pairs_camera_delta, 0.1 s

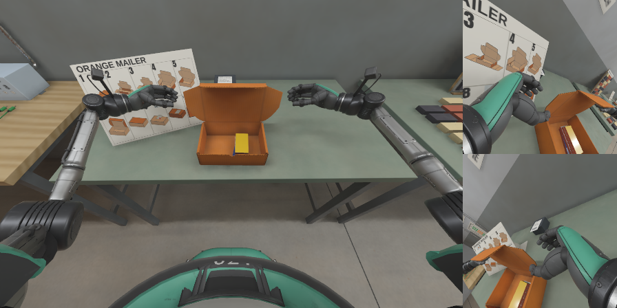R 226 -202 557, -97 18 19, -3 -79 61, 49, tips 15 15 124, 22 79 125, 4 79 125, -12 80 122, -28 89 109. L -217 -200 563, 96 17 22, 0 79 -61, 49, tips 15 -14 124, 21 -79 125, 4 -79 125, -13 -80 121, -27 -82 109. Base. Head 0 48. Camera 1338, 0 -61 -79

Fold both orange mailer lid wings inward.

R: position x=-5 y=-2 z=+2 rotation rx=+0.2 ry=+0.3 rz=+1.2 thumb thumb_x=+0 thumb_y=+0 thumb_z=+0 ring ring_x=+0 ring_y=+0 ring_z=+0 little little_x=+1 little_y=-6 little_z=+0 | L: position x=+0 y=+0 z=+0 grip=+1 thumb thumb_x=+0 thumb_y=+0 thumb_z=+0 index index_x=+0 index_y=+1 index_z=+0 middle middle_x=+0 middle_y=+0 middle_z=+0 ring ring_x=+0 ring_y=+0 ring_z=+0 little little_x=+0 little_y=+0 little_z=+0 | base forward=+0 left=+0 turn_left=+0.0
